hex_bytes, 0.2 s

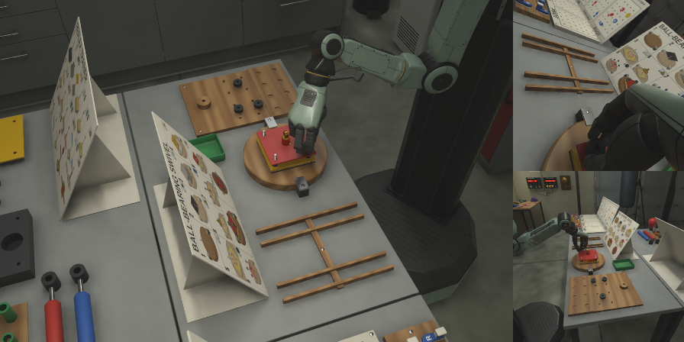R 126 989 969, 1 100 0, -45 0 -89, 20, tips 20 36 149, 30 74 150, 8 77 149, -13 51 68. Base. Camera 1071, -1 75 66, 100 2 0

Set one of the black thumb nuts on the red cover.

7FD7FF824800800800F3A800800800800800800800800800800800800800800800
